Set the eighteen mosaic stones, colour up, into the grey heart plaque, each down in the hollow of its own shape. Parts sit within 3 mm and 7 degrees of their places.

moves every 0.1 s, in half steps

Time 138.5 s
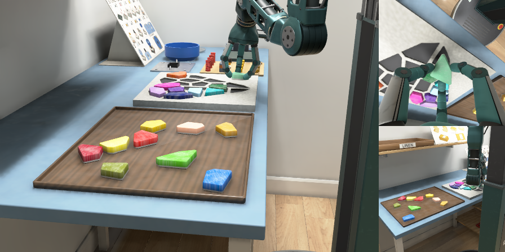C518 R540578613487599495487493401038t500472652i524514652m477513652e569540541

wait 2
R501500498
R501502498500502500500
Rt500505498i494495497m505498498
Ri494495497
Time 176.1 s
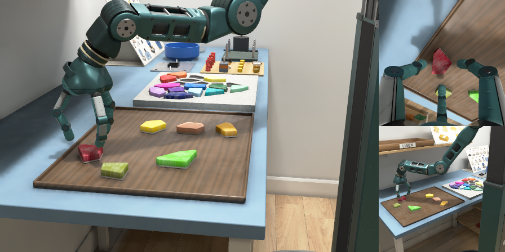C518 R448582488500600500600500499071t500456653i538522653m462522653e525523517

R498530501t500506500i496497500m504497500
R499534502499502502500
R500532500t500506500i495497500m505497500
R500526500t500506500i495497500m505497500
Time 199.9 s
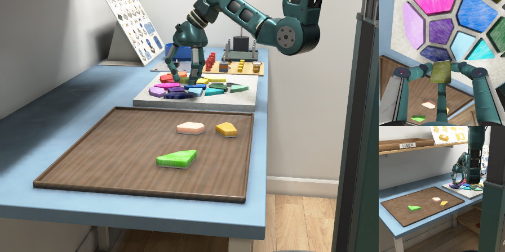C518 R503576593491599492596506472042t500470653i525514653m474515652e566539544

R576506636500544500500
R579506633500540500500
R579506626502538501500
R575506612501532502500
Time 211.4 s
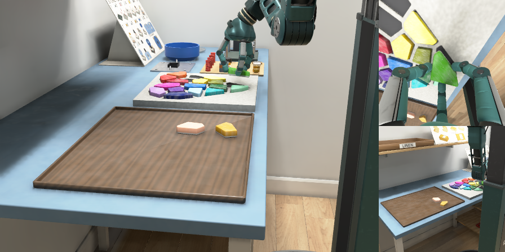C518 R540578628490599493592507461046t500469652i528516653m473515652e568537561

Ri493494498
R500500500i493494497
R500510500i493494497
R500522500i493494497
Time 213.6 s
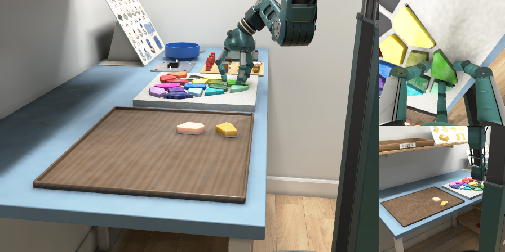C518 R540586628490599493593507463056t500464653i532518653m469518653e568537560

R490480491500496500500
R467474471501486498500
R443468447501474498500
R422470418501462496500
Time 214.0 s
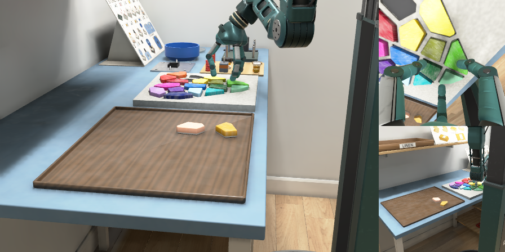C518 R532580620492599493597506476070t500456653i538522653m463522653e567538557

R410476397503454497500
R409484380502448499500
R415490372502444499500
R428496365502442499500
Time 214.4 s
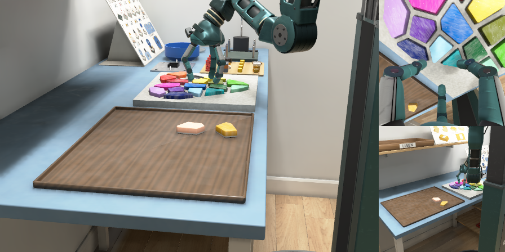C518 R513576594498600494599503516071t500456653i538522653m462522653e565539548

R437498362502440501500
R447500357502436501500
R459502352502434501500
R472506350502432501500
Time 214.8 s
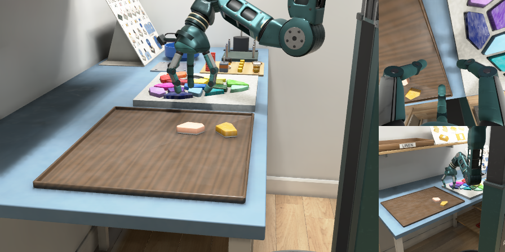C518 R503577563501600497581501559071t500456653i538522653m462522653e568540541

R483510351502430501500
R494516354501430502500
R503522367501436502500
R507522400499452502500
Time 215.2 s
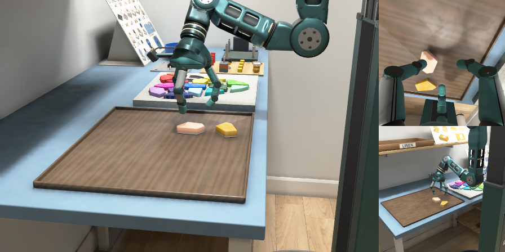C518 R502580533501600501543498590071t500456653i538522653m462522653e572540539

R507518435499468502500
R504510468498484501500
R501504490
hold
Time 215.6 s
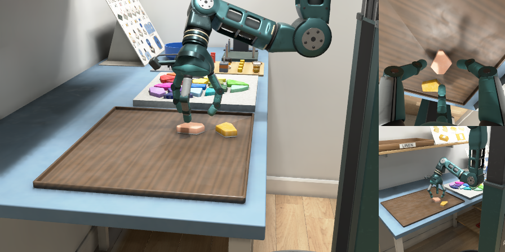C518 R503582527500600501534499594071t500456653i538522653m462522653e573540540

hold
hold
R500514500t500505500i496497500m505497500
R498528499
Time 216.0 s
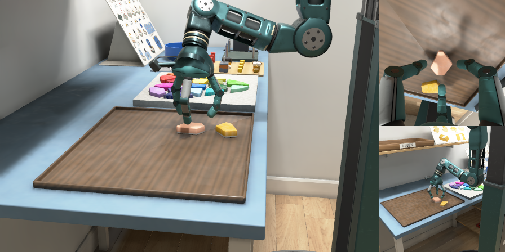C518 R503584527500600500534500594067t500458653i536521653m464521653e573540540

R498534501499498502500t500505500
R498532501t500506500i495497500m505497500
R500524500t500506500i495497500m505497500
R500516500t500506500i495497500m505497500
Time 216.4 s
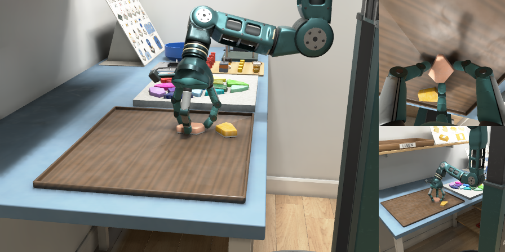C518 R502590527499600500533500594053t500465653i531518653m470517653e574540540

Rt500506500i495497500m505497500
Rt500506500i495497500m501500500
Rt500501500i495497500
R500500500t500504498i496498498m506497498
Rt500506498i493496497m510494497
Ri494497497m509495497
Rt500506498
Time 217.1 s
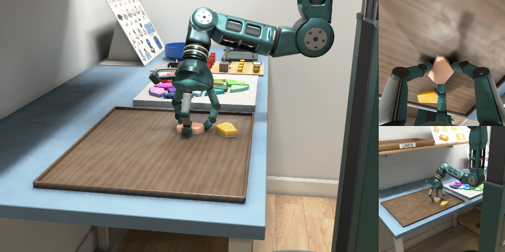C518 R502591527499600500533500594048t500468653i528516652m472516653e574540540

R500498500
R500488500
R500474500
R501464504500498500500
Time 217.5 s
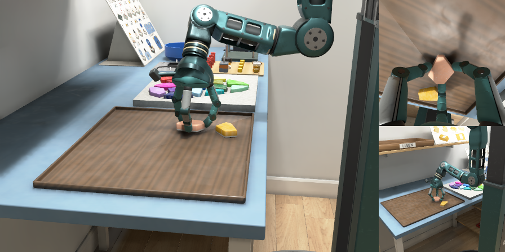C518 R502588527499600500533500594048t500468652i528516652m472516653e574540540

R503460511500494500500
R509458532500478500500
R506460556503462503500
R466464577506464523500
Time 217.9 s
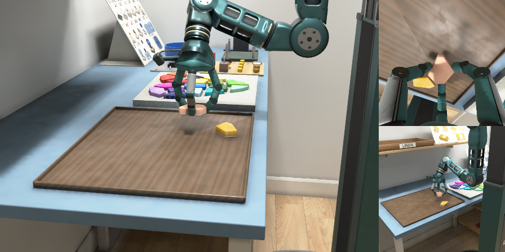C518 R503579534498600501518500598048t500468652i528516652m472516653e570540540

R424466592509474540500
R414472604518478545500
R422478612529476542500
R435482618539474537500
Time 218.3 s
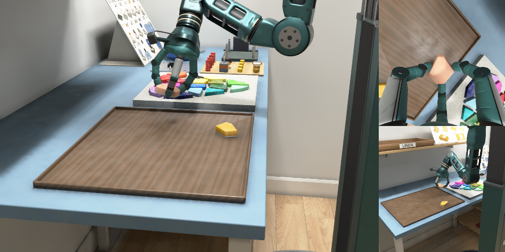C518 R486573556467594509500491600048t500468652i528516652m472516653e563539543

R448482624547470531500
R462484631558464522500
R474488634567458512500
R489490633571450499500
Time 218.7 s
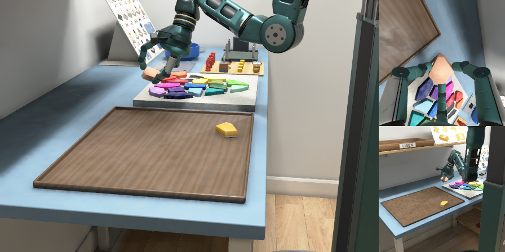C518 R477570585446578532479451585048t500468652i528516652m472516653e557538548

R505492629574444485500
R523496618570440469500
R536500607563438457500
R551504595550436446500
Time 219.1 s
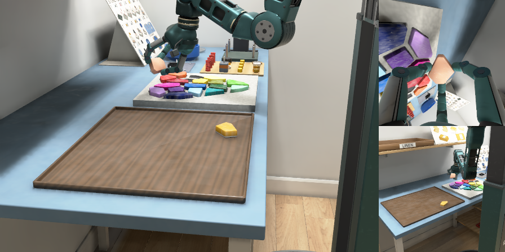C518 R481569611442570543439429535048t500468652i528516652m472516653e553537553

R560506583539436439500
R568510571524438434500
R574514560508440431500
R574520545489442434500
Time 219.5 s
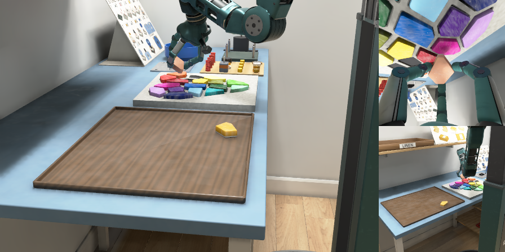C518 R496571626460586532408463486048t500468652i528516652m472516653e548534561

R569526534475442438500
R553524531467438450500
R532520539465434464500
R502514563477426478500
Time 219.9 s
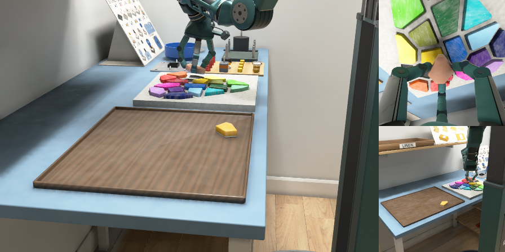C518 R508577633487599498415488449048t500468652i528516652m472516653e541527574

R479506583492422493500
R474502572498438499500
R482500547501460502500
R490500520503482503500
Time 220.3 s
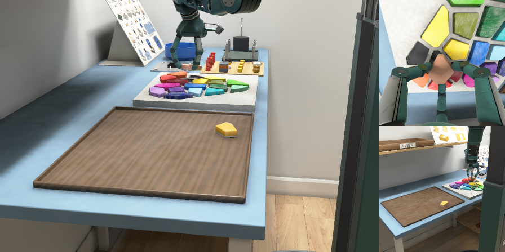C518 R504578647494599488446487417048t500468652i528516652m472516653e537519585

hold
R498500499502498501500
hold
hold
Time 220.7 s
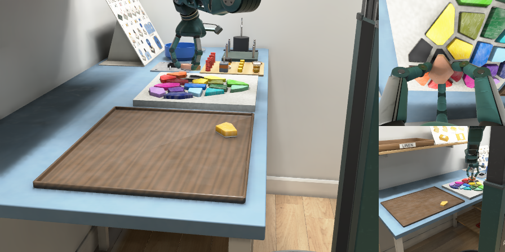C518 R504578648494599489448488415048t500468652i528516652m472516653e537519585

R500498500
hold
hold
R501510498500502500500
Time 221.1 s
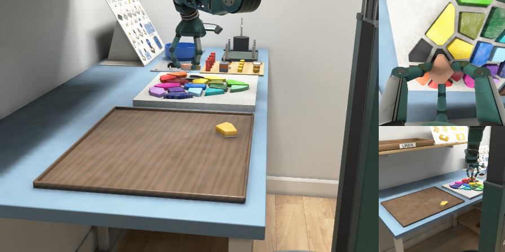C518 R503578648494599490448488415048t500468652i528516652m472516653e537519585

R501524498
R502528501
R500526500
R500522500
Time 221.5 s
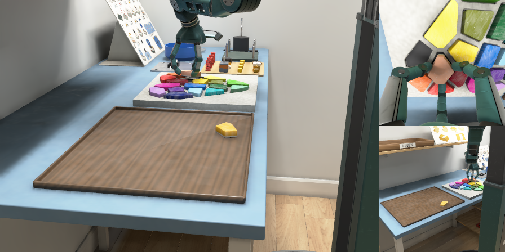C518 R504584648494599489448488416048t500468652i528516652m472516653e537518585

R500516500
R500510500
R500506500
hold
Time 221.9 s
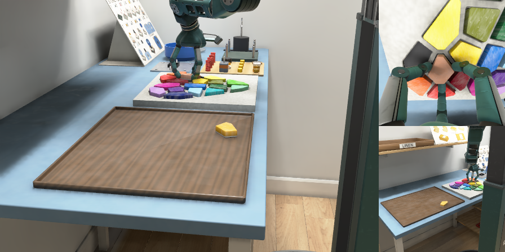C518 R504587648494599489448488416048t500468652i528516652m472516653e536518586

R500500500
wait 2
Rt500503499i497498499m504498499
Rt500500501i499500500m501500500
R500500500499498502500t500499500i501500500m499500500
Rt500498500i502501500m499501500
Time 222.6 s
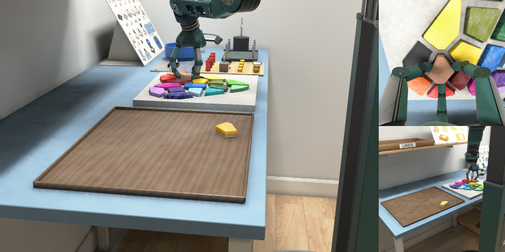C518 R504587648493599489448487415050t500468653i529517652m470517653e537518586

R500498500500500500500t500497500i502501500m498501500
R500494500t500496500i503502500m498501500
R499486496t500493500i507504500m494503500
R500480487i505503500
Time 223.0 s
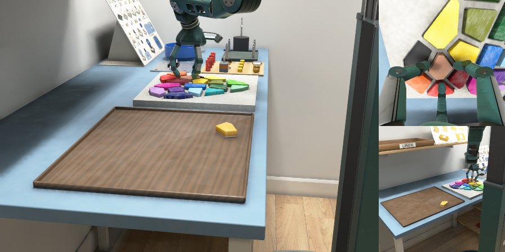C518 R504585647493599489448487415057t500463653i532518652m468518653e537519585

R495472463500496500500
R489470432501494498500
R487472398502492499500
R487478371502490499500
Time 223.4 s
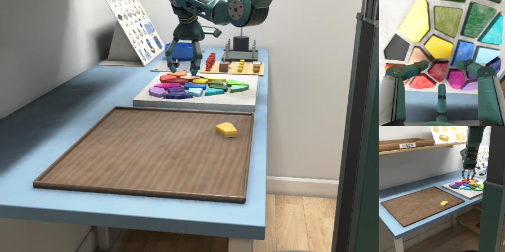C518 R501578630494599491452489413065t500459653i535520652m464521653e540526574

R494486356501486498500
R501492352501484498500
R509496352501482496500
R514498352501478496500
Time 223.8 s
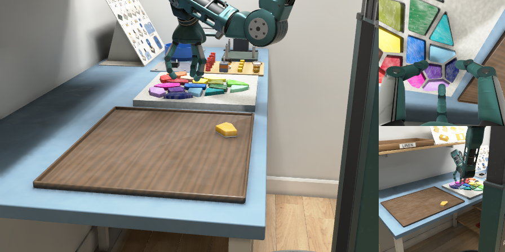C518 R502576599497600493463492407065t500459653i535520652m464521653e549536554

R519498353501474498500
R525500355502472499500
R531500357502466499500
R534502360502460501500
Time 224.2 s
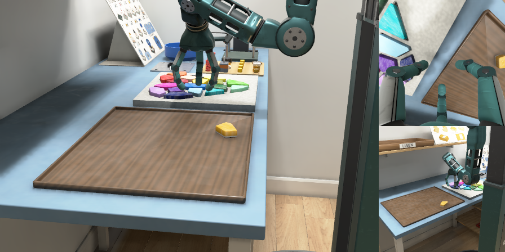C518 R507576568499600496485496401065t500459653i535520652m464521653e564539541

R532504368501456502500
R529506375501452502500
R525508384501450502500
R525510389501450502500
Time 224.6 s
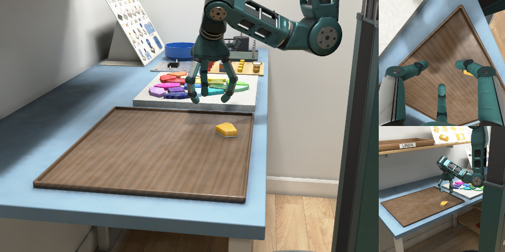C518 R514577542498600499521499402065t500459653i535520652m464521653e578539542

R531516397499454502500
R536522409498460499500
R532520435499472496500
R527518460501482496500
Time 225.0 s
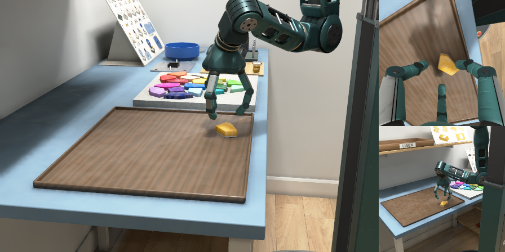C518 R520581525499600500545500411065t500459653i535520652m464521653e581539547

R515510479
R506504494499498498500
hold
hold
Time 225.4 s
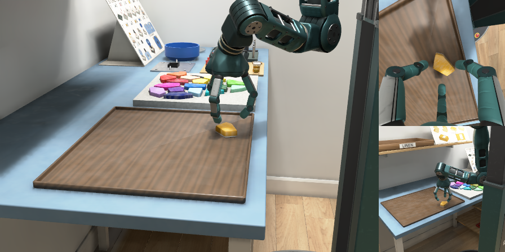C518 R522582524500600500547500412065t500459653i535520652m464521653e580538548

hold
R498514499t500505500i496498500m505497499
R498530499
R500536500t500505500i496498500m505497500
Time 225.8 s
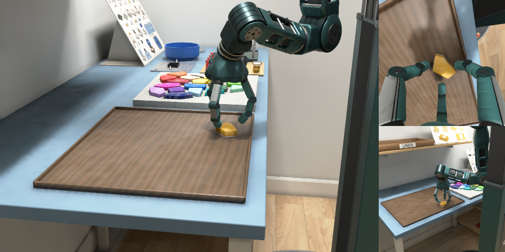C518 R522586524500600500547500412057t500464653i532519652m468518652e581538549

R500532500t500505500i496498500m504498500
R500524500t500505500i496498500m504498500
R500516500t500505500i496498500m505497500
Rt500505500i496498500
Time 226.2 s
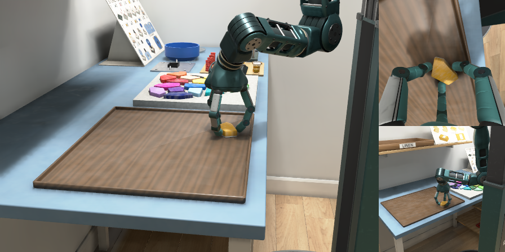C518 R522591523500600500547500412047t500469653i528516652m473516652e581538549

R502502501t500505500i496498500m504498500
Rt500500499i496498500m504497500
Rt500499500i499499500m501500500
R500500500t500504498i496498498m504497498
Rt500507498i494496497m507496497
hold
Rt500505499
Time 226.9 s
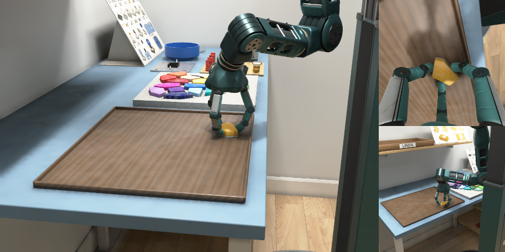C518 R522591524500600500547500412041t500472652i526515652m475514652e581538549

hold
Rm506497498
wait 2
R500488500
R500474500
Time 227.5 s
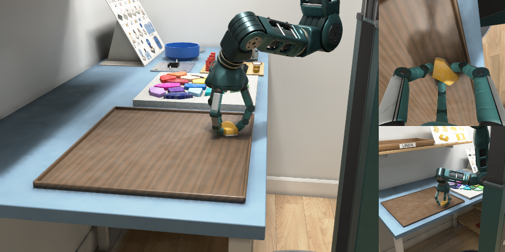C518 R522589524500600500547500412041t500472652i526515652m475514652e581538549

R492462498499500504500
R483456501498504508500
R462454514495518517500
R445454529490538526500
